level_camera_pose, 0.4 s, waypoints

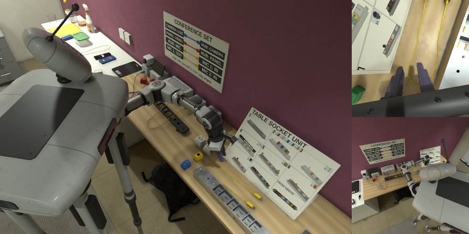R 219 910 707, 31 94 -13, -39 0 -92, 27. Base. Camera 1007, 0 68 73, 100 0 0
R555728427531594487461500408027 B500500500

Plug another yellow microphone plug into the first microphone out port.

R575731389526594477434500425027
